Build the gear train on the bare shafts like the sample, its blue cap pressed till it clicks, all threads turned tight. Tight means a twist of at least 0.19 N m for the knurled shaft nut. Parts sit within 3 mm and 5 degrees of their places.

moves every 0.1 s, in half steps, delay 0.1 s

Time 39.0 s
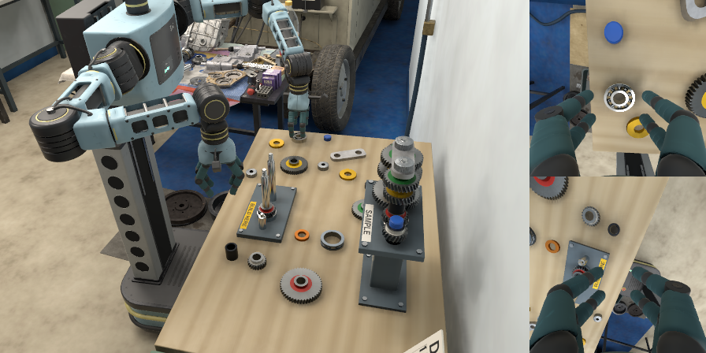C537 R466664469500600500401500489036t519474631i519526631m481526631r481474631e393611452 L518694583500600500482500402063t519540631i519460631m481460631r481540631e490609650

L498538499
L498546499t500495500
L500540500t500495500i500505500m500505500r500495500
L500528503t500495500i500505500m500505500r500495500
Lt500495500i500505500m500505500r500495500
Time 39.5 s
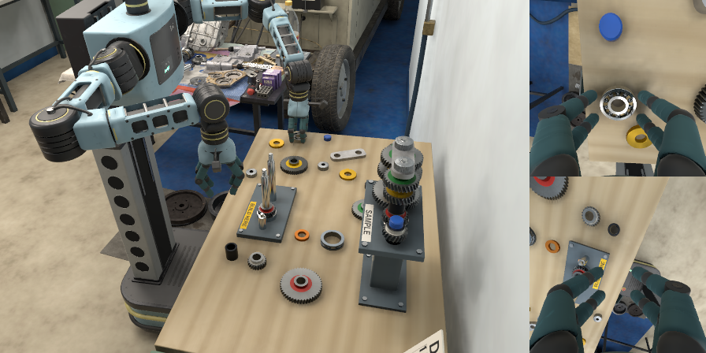C537 R466664469500600500401500489036t519474631i519526631m481526631r481474631e393611452 L518700583500600500482500402053t519534631i519465631m481465631r481535631e490612648

Lt500495500i500505500m500505500r500495500
L499504502t500495500i500505500m500505500r500495500
L499502502t500495500i500505500m500505500r500495500
Lt500499500i500506500m500506500r500494500
Lt500501500i500506500m500506500r500494500
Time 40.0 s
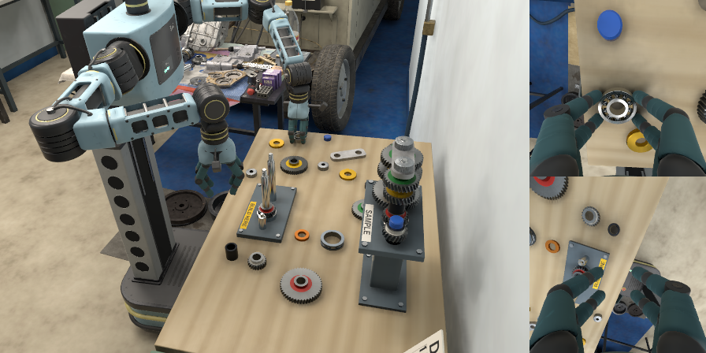C537 R466664469500600500401500489036t519474631i519526631m481526631r481474631e393611452 L518702583500600500482500402038t519527631i519472631m481473631r481528631e490613648

Li500501500m500506500r500494500
Lt500493498i500510497m500509497r500491497
Lt500479493i500528489m500527489r500472489
Lt500473490i500538482m500536482r500462481
L499498502
L498484503m500535482r500465482
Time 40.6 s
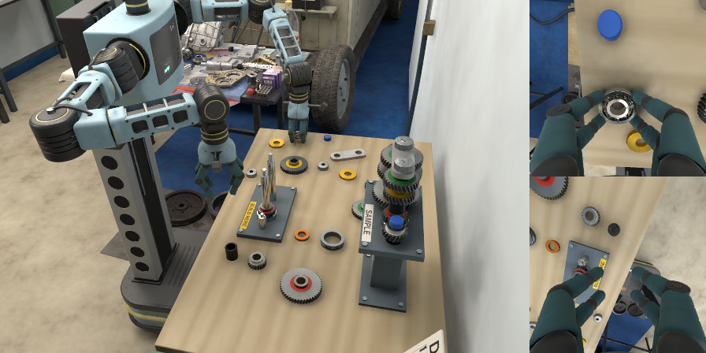C537 R466664469500600500401500489036t519474631i519526631m481526631r481474631e393611452 L518702583500600500482500402033t519525630i519475631m481477631r481523631e490613648

Re492504501 L492464501500498500500i500537482e502472494
L468438497500488500500t499477491
L438418490500476500500
L407412485500460500500t499474489i500541478m500539478r500461478
L388412481500450500500t499471487i500544474m500543474r500458474
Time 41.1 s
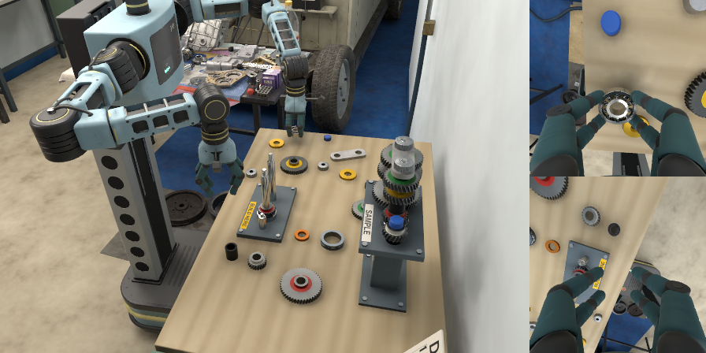C537 R466664469499600500401499489036t519474631i519526631m481526631r481474631e393611452 L514694582500600500487500401033t519524630i519475631m481477631r481523631e490608650

L376416480499440502500t500468485i500548469m500546469r500455470
L374418480499436502500
L371420481499432502500e493442475
L371420481500430503500t499469485r500455470e493438465
L371420481500430503500
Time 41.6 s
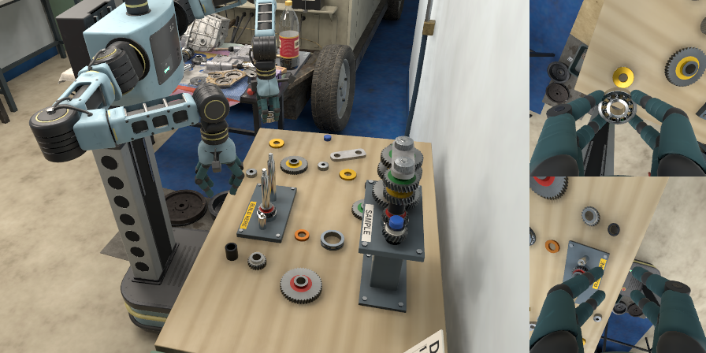C537 R466664469499600500401500489036t519474631i519526631m481526631r481474631e393611452 L491677577501600499525499403032t520523630i519475631m481477631r481522631e488597653

L372420479500434503500
L375422482502440501500
L380428482502448501500
L397448485500460503500
L419470489500472503500
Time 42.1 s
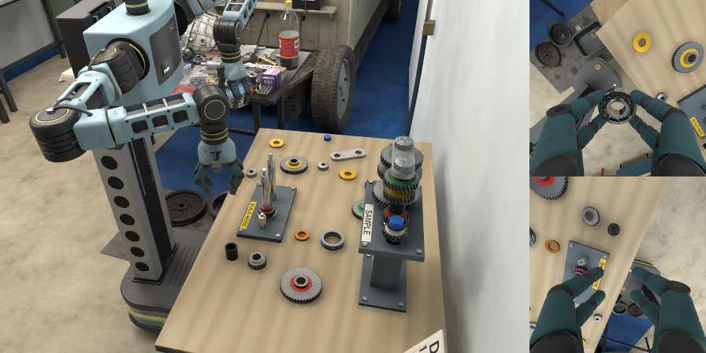C537 R466664469500600500401500489036t519474631i519526631m481526631r481474631e393611452 L466661573501600500564499423032t520523630i519475631m481477631r481522631e485585647

L450488494
hold
hold
hold
hold
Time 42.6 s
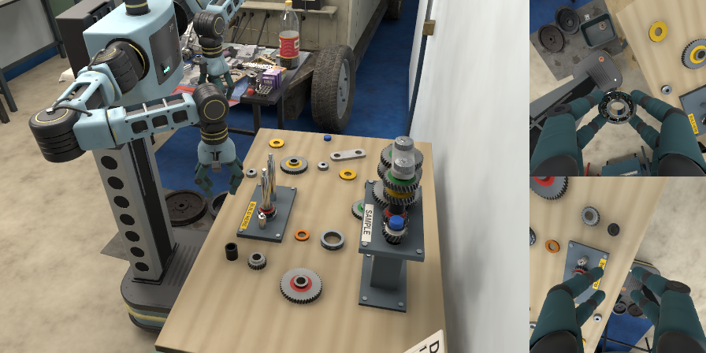C537 R466664469500600500401500489036t519474631i519526631m481526631r481474631e393611452 L455657571500600500573500431032t520523630i519475631m481477631r481522631e484581642

hold
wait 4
B502498500
B507492500
B514484500
L507502497 B522475500
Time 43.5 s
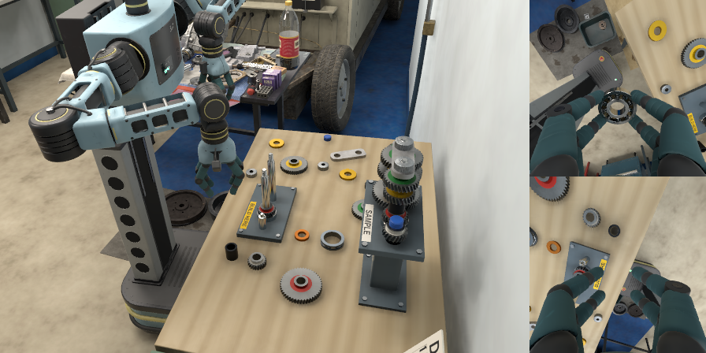C537 R466663467500600500401500489036t519474631i519526631m481526631r481474631e394611451 L456657570500600500573500431032t520523630i519475631m481477631r481522631e485581640

B528466500
B534458500
B539453500
Lt498469486i501548469m501546470r501455470 B543450500
Li501548469m501546470r501455470 B545448500
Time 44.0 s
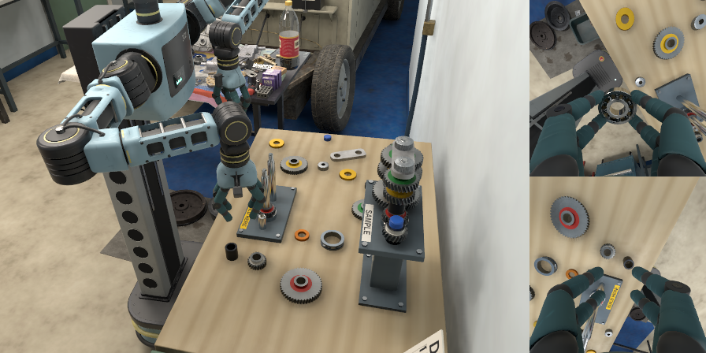C537 R478664447499600500401499489036t519474631i519526631m481526631r481474631e405611430 L468657550500600500572500431032t520523630i519475631m481477631r481522631e497582619

Li501548469m501546470r501455470 B545447499
Li501547469m501546469r501455470 B544448499
Li501547469m501546469r501455470 B542450499
Li501547469m501546469r501455470 B539454500
Li501547469m501546469r501455470 B534460500
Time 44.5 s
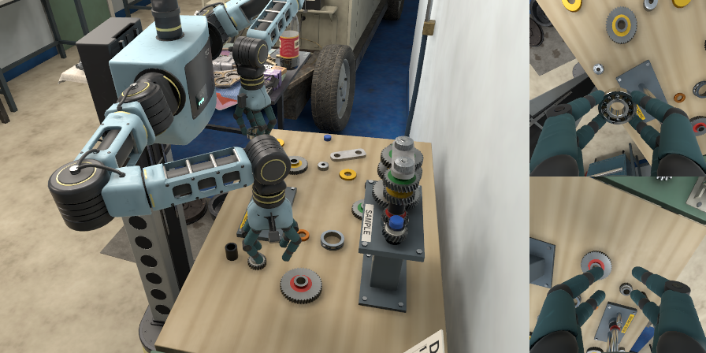C537 R497665413500600501401500490036t519474631i519526631m481526631r481474631e421612400 L487657516500600500572500431032t519524630i519476631m481477631r481522631e515581587

Li501547469m501546469r501455470 B529467500
Lt499469486i501547469m501546469r501455470 B522474499
Li501547469m501546469r501455470 B516482498
Li501547469m501546469r501455470 B508492500
Li501547469m501546469r501455470
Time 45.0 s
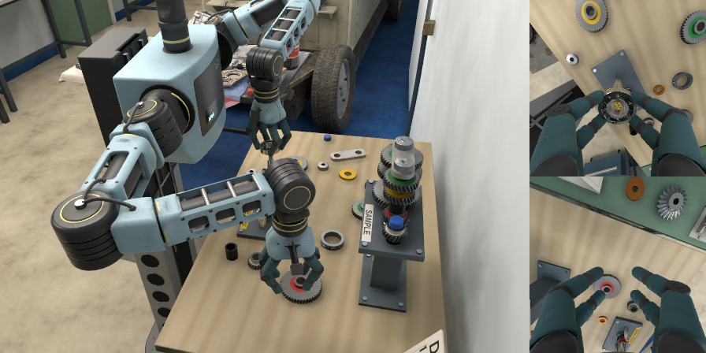C537 R505664397500600501401500490036t519474631i519526631m481526631r481474631e433611382 L496657499500600501572500431032t519524630i519476631m481477631r481522631e525581570

Li501547469m501546469r501455470
Li501547469m501546469r501455470
Li501547469m501546469r501455470
Li501547469m501546469r501455470
Li501547469m501546469r501455470
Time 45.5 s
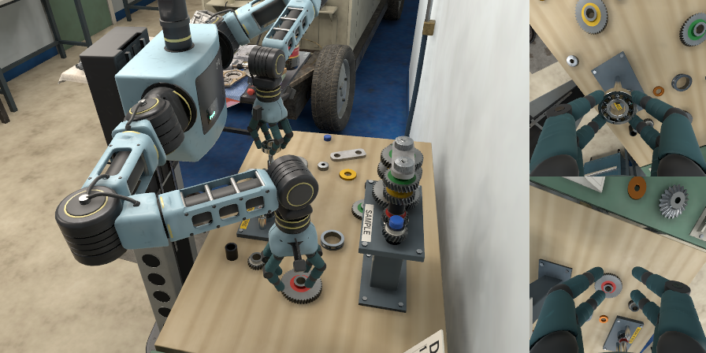C537 R506664398500600500401500490036t519474631i519526631m481526631r481474631e434611381 L496657500500600500572500431032t519524630i519476631m481477631r481522631e526581570

Li501547469m501546469r501455470
Li501547469m501546469r501455470
Li501547469m501546469r501455470
Li501547469m501546469r501455470
L504502501i501547469m501546469r501455470
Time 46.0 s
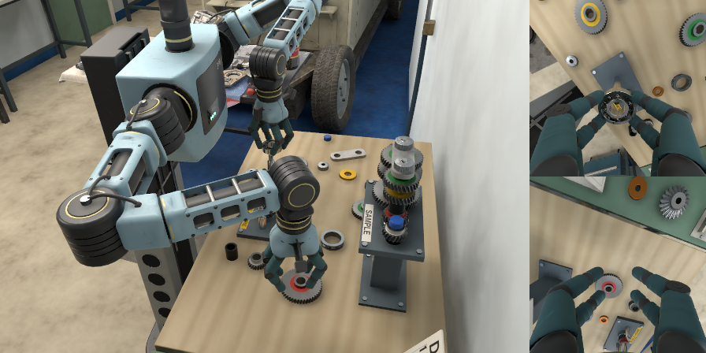C537 R506664398500600500401500490036t519474631i519526631m481526631r481474631e434611381 L496657500500600500572500431032t519524630i519476631m481477631r481522631e526582570

Li501547468m501546469r501455469
Li501547468m501546469r501455469
L500502503i501547469m501546469r501455470
L496504502i501547469m501546469r501455470
L494510501i501547469m501546469r501455470
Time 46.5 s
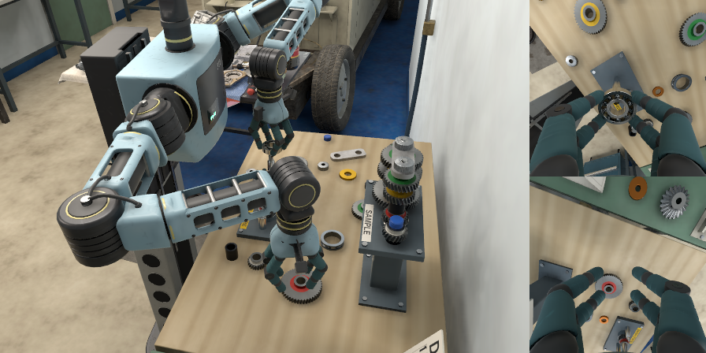C537 R506664398500600500401500490036t519474631i519526631m481526631r481474631e434611381 L496657500500600500572500431032t519524630i519476631m481477631r481522631e526582570

L496520499i501547469m501546469r502455470
L500532500i501547469m502546469r502455470
L502540501i502547469m502546469r502455470
L503546502i502547469m502546469r502455470
L502548504i502547469m502546469r502455470
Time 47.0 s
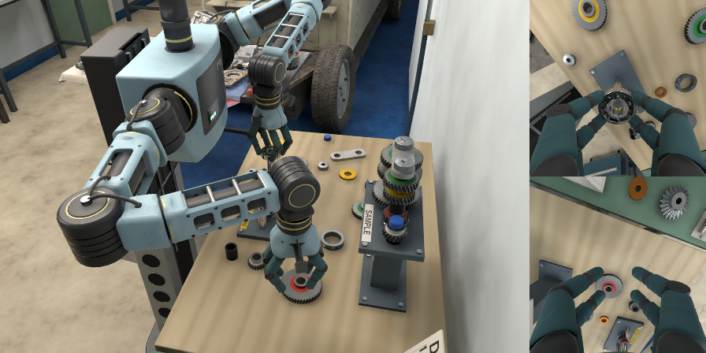C537 R506664398500600500401500490036t519474631i519526631m481526631r481474631e434611381 L495662500500600500572500431032t519524630i519476631m481477631r481522631e527583568

L503550502i502547469m502546469r502455470
L503552502i502547468m502546468r502455469
L503556502t500469485i500547470m500546470r500455470
L503568502
L503570502
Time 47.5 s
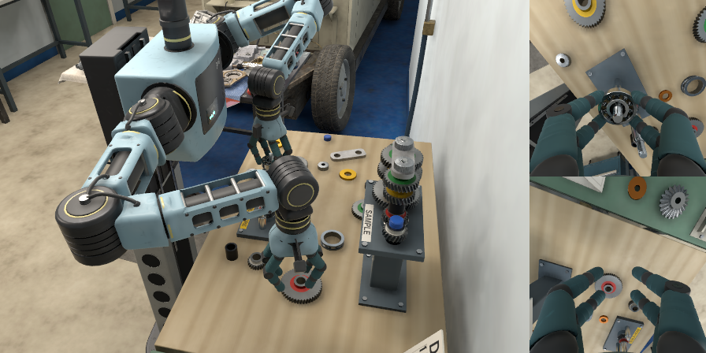C537 R506664398500600500401500490036t519474631i519526631m481526631r481474631e434611381 L495670500500600500572500431032t519524630i519476631m481477631r481522630e528586565

L503570502
L502568504
L505564504
L505556504
L505542504
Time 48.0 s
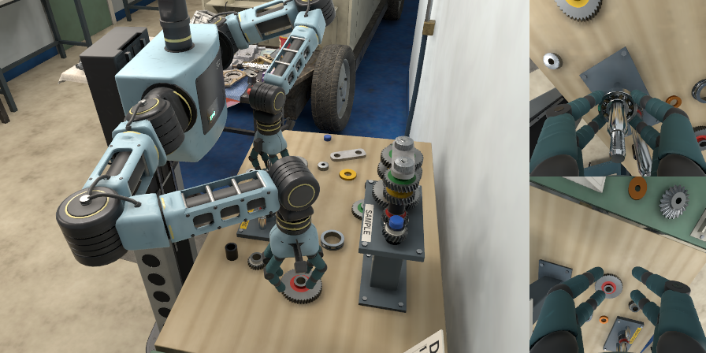C537 R506664398500600500401500490036t519474631i519526631m481526631r481474631e434611381 L495679500500600500572500431031t520523629i519476631m481477631r481522630e529590562

hold
hold
hold
hold
R506514516t500491500i500509500m500509500r500491500 L503506502t499480493i500532486m500531486r500469486
R508530533t500479500i500521500m500521500r500479500 L505492504t500497500i500506499m500506499r500494499
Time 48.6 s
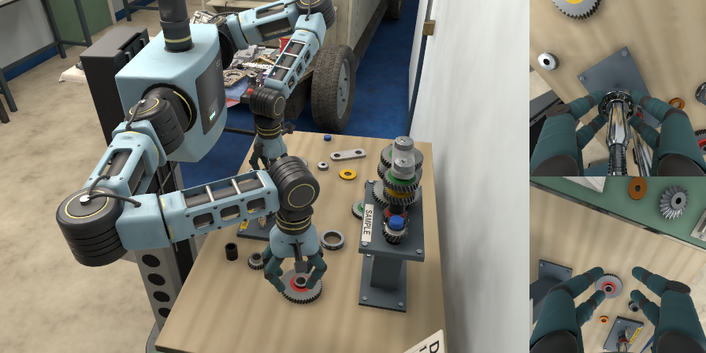C537 R506664398500600500401500490036t519474631i519526631m481526631r481474631e434611381 L495682500500600500572500431032t520523629i519475631m481477631r481522630e530592561

R512554558t500468500i500532500m500532500r500468500 L505472506t500502500i500498500m500498500r500502500
R516572578t500472500i500529500m500530500r500470500 L513452512t500504500i500497500m500497500r500504500
R516584591t500482499i500520499 L534440535t500506500i500494500m500493500r500507500
R516590598m500510499 L560446560t499506501m500493500r500508500e485468586
R515594595 L582462584m500494500r500506500
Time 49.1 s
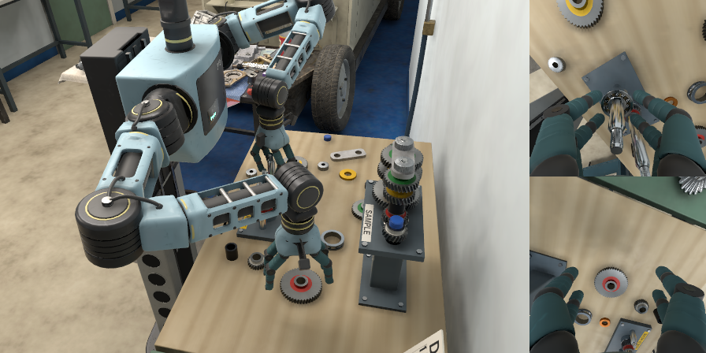C537 R508676410499600500401499490105t519439632i519560632m481560632r481440632e440611381 L498675502500600500572500431042t520529630i519471631m481472631r481528631e529589565

R516594588 L598476600
R513586568 L605484608t499501500
R508570547 L607488612
R506548526 L602490618
L596492623t500501500e438520613
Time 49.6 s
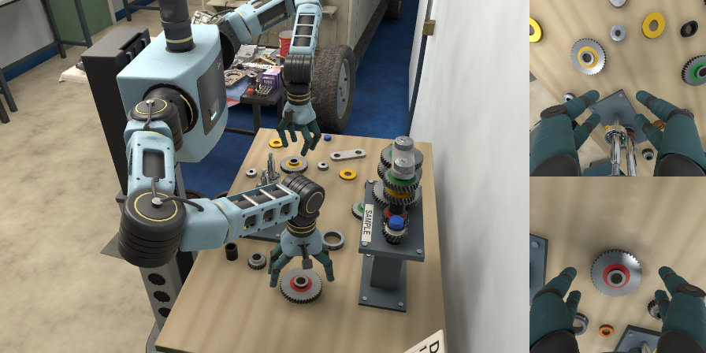C537 R511692424499600500401499490108t519438631i519562631m481562631r481438631e454614382 L517669521500600499572500431048t519532631i519468631m481468631r481532631e523589593

L587492629e429526609
L578492635e421530603
R502504501 L566490641e413546597
L555490646e405558591
L546492652
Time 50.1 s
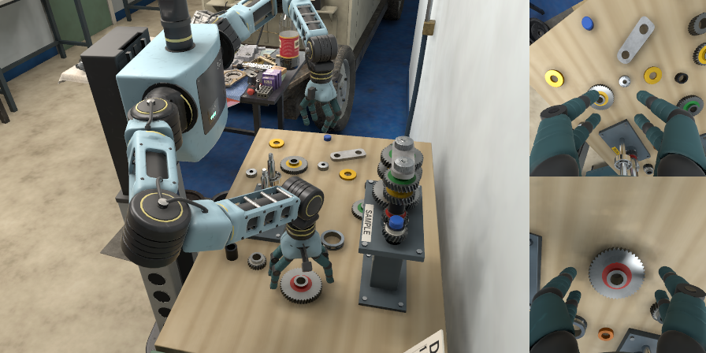C537 R511694425500600500401500490108t519438631i519562631m481562631r481438631e455614382 L532667547500600499572499431048t519532631i519468631m481468631r481532631e508596616

R503502502 L538492653
L535492653
L531492648
L527496630
L520498606
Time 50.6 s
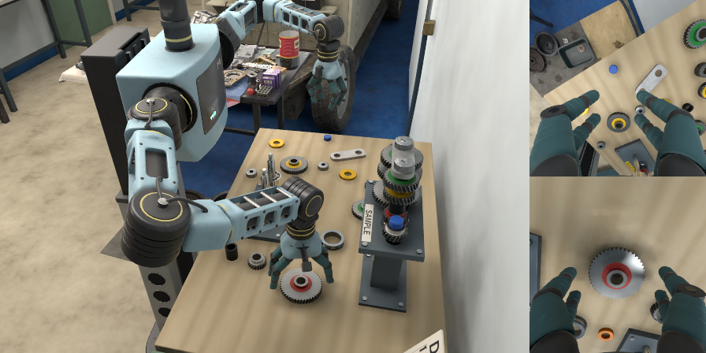C537 R511694425500600500401500490108t519438631i519562631m481562631r481438631e455614382 L539664576500600499572499431048t519532631i519468631m481468631r481532631e487609630

L513500568
L509500536
hold
hold
hold
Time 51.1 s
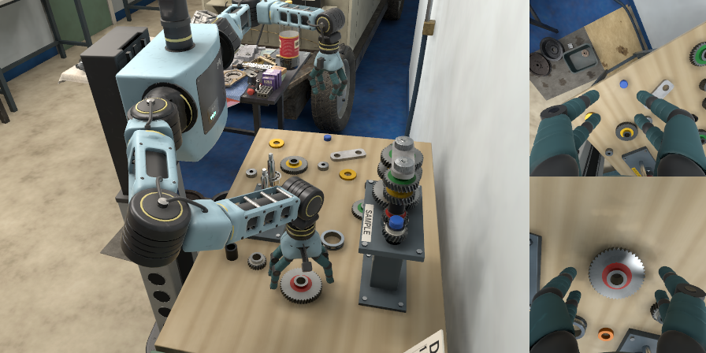C537 R511694425500600500401500490108t519438631i519562631m481562631r481438631e455614382 L541664587500600500572500431048t519532631i519468631m481468631r481532631e480613632

L503504502
hold
hold
L506504502
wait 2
L503504502
hold
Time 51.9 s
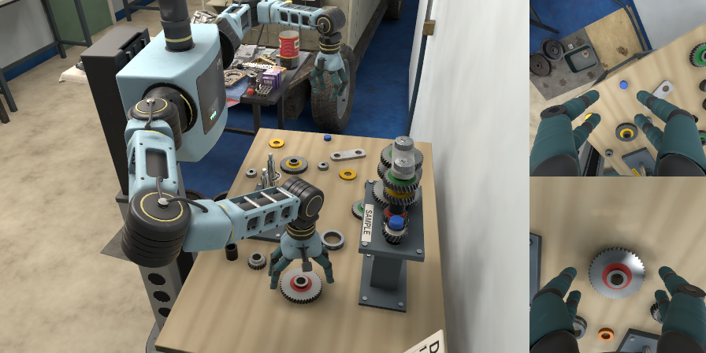C537 R511694425500600500401500490108t519438631i519562631m481562631r481438631e455614382 L541664587500600500572500431048t519532631i519468631m481468631r481532631e481612632

hold
R505520504t500505500i500495500m500496500r500504500
R506538505
R506546505t500505500i500495500m500496500r500504500
R502540504498500499500t500505500i500495500m500496500r500504500
R502526501t500505500i500495500m500496500r500504500
R500516503t500504500i500495500r500504500
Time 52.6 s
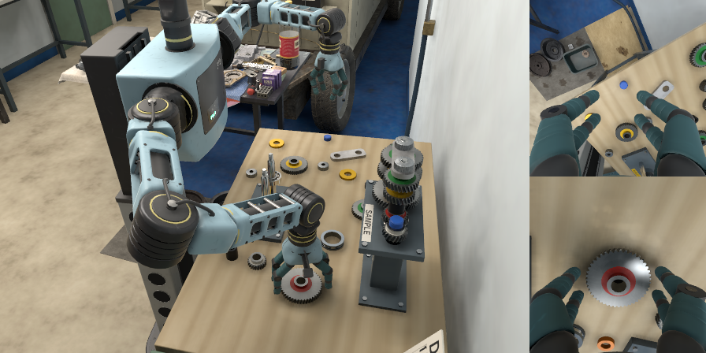C537 R511700425500600500401500490097t519444631i519557631m481558632r481442632e458616383 L541664587500600500572500431048t519532631i519468631m481468631r481532631e480612632

Rt500504500i500495500m500496500r500504500
Rt500505500i500495500r500504500
Ri500495500m500497500
Rt500505500i500495500m500497500r500504500
Rt500505500i500501500m500497500
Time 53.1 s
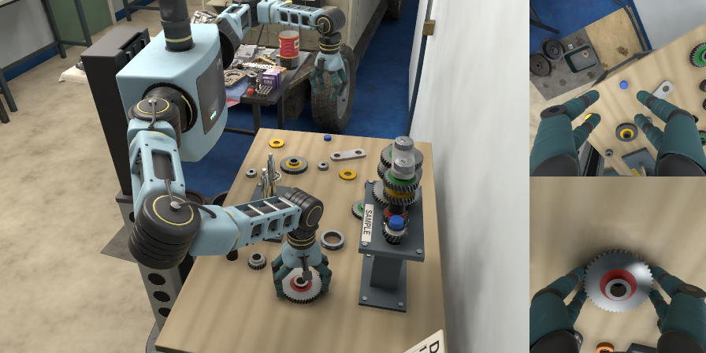C537 R511702425500600500401500490083t519451631i519550631m481552632r481449632e458616383 L541664587500600500572500431048t519532631i519468631m481468631r481532631e480612632

Rt500499500i500501500m500496500r500504500
Rt500499500r500504499
R502500501m500501500
Rt500506500i500491501m500493500r500507500
R502498501t500520500i500470499m500471499r500528499
R502486501t500532496i500452491m500452491r500547491
R502466501t500536494i500447487m500447487r500552487
R503430502i500447486e473476493
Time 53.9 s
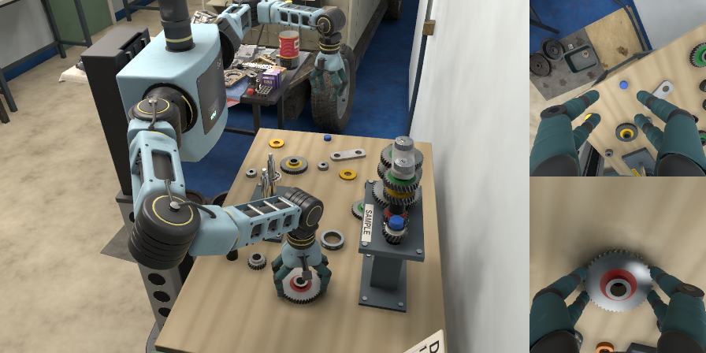C537 R511701425500600500401500490078t519454631i519548632m481548632r481454631e458616383 L541664587500600500572500431048t519532631i519468631m481468631r481532631e480613632

R503398502r500551486
R503376507
R499358514500502500500
R498358530500504500500
R494364550499508502500
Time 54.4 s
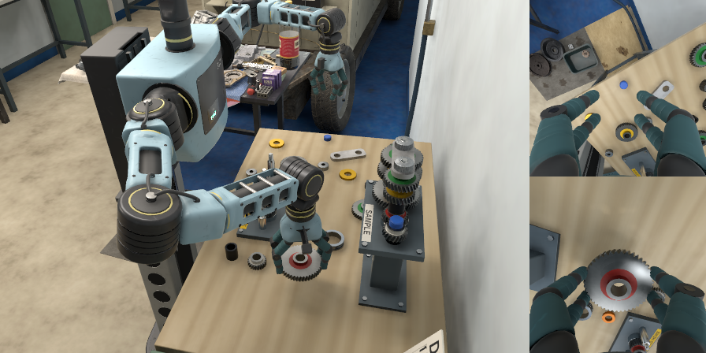C537 R511680426501600500400501490077t519455631i519548632m481548632r481454631e453611381 L541664587500600500572500431048t519532631i519468631m481468631r481532631e480613632

R488388578500512503500
R482410603500514503500e549464513
R478436622502516501500e570464523
R474456632500518500500e582462530
R472470638500520500500e597466543
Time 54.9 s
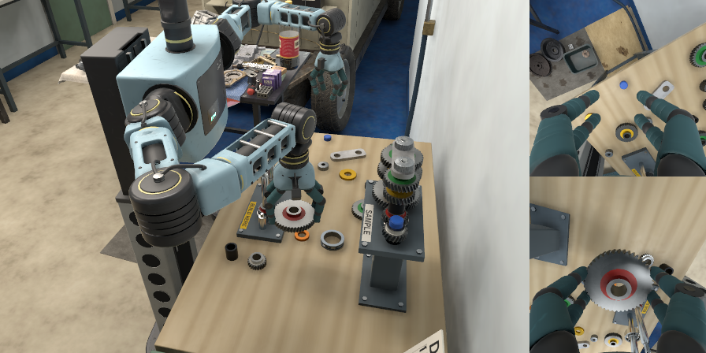C537 R508661443500600500400500499077t520455631i519548632m481548632r481454631e461605383 L541664587500600500572500431048t519532631i519468631m481468631r481532631e480613632

R472480642500520500500e606466554
R472484642502520501500e609464571
R473484643502518501500e608462586
R472484645502518501500e605462598
R472484645502518501500e598464610
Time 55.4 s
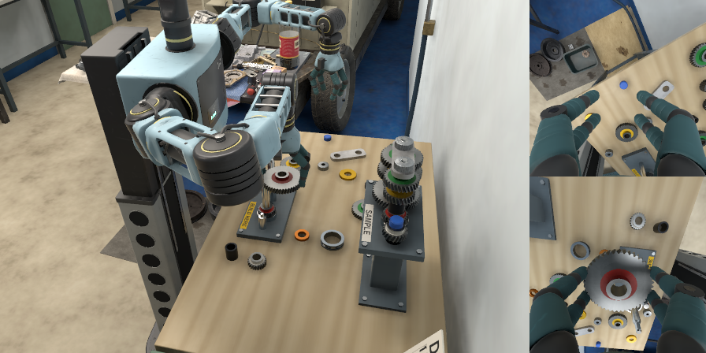C537 R503657467501600499401501511077t520455631i519548632m481548632r481454631e483598396 L541664587500600500572500431048t519532631i519468631m481468631r481532631e480613632

R472484642502516501500e586468616
R473486636502514501500e572472619
R478496612502510501500e552482602
R484506584e534490576
R490508552
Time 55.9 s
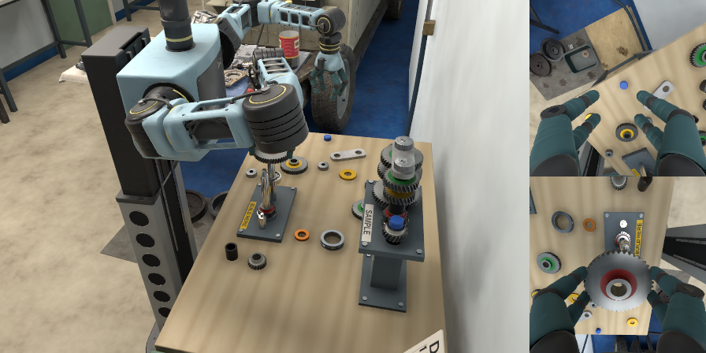C537 R497655495500600499402501522077t520455631i519548632m481548632r481454631e501591420 L541664587500600500572500431048t519532631i519468631m481468631r481532631e481612632

R496506529503502500500
hold
hold
R502498504
hold
Ri501447486m501447486r501550486
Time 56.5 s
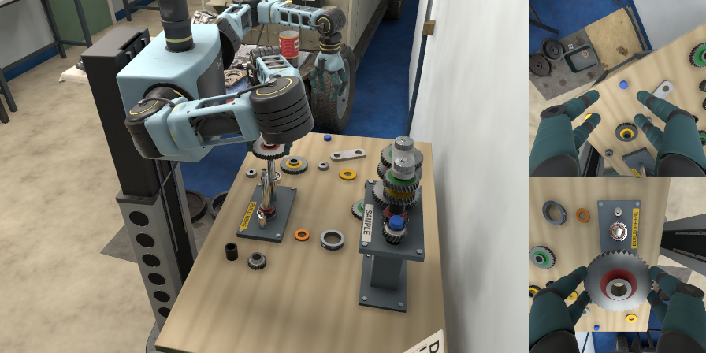C537 R496656500500600500403501523077t520455631i519548632m481548632r481454631e504591426 L541664587500600500572500431048t519532631i519468631m481468631r481532631e481613632

hold
R503504502
R503516502
R503528502
R503536502
R503542502i501447486m501447486r501550486
R503546502i501447486m501447486r501550486
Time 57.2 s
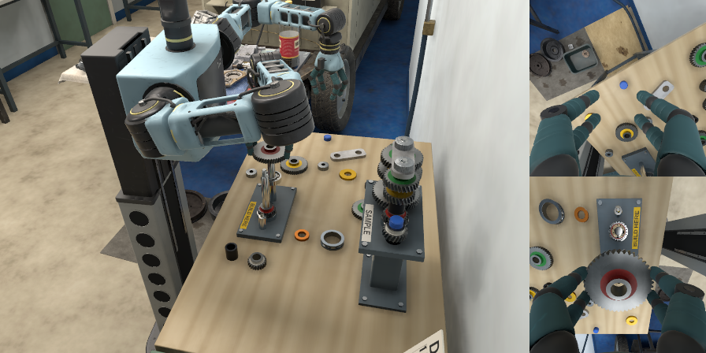C537 R496660500500600500403501523077t520455631i519548632m481548632r481454631e505593427 L541664587500600500572500431048t519532631i519468631m481468631r481532631e481613632

R502556501i501447486m501447486r501550486
R500570503i501447486m501447486r501550486
R502574501i501447486m501447486r501550486
R502564501i501447486m501447486r501550486
R502544501i502447486m502447486r502550486
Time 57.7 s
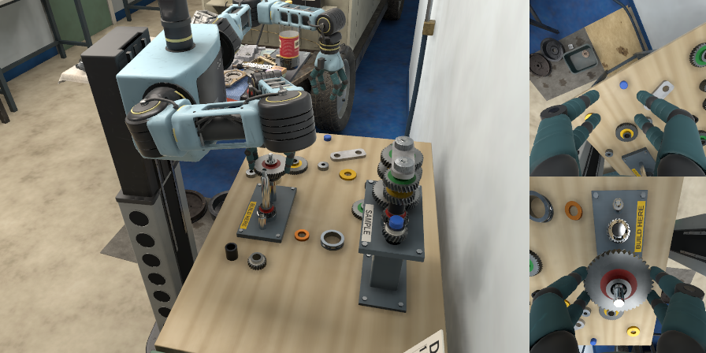C537 R496673500500600500403500523077t520455631i519548632m481548632r481454631e507599428 L541664587500600500572500431048t519532631i519468631m481468631r481532631e481613632

Ri502447486m502447486r502550486
Ri502447486m502447486r502550486
Ri502447486m502447486r502550486
Ri502447486m502447486r502550486
Ri502447486m502447486r502550486
R502508501t499526497i501459493m501459493r501539493 L504504498t500506500i500494500m500494500r500506500
R502506501t500509500i501486500m501486500r501514500 L506512482r500507500
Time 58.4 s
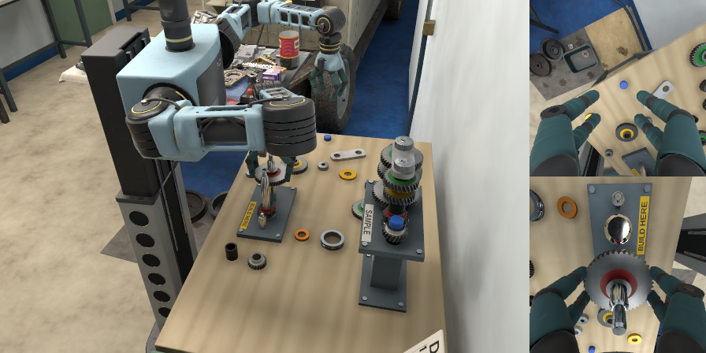C537 R496678500501600500403501523077t520455631i519548631m481548632r481454631e507601429 L541664587500600500572500431048t519532631i519468631m481468631r481532631e481613632

R502504501t500499500i500501500m500501500r500499500 L511522461i500494500r500506500
R502500501t500497500i500503500m500503500r500497500 L517534428
R502492501t500495500i500505500m500505500r500495500 L521546402
R503472500t499491500i500508500m500508500r500493500 L523554383
R505446496i500506500r500493500 L524558374
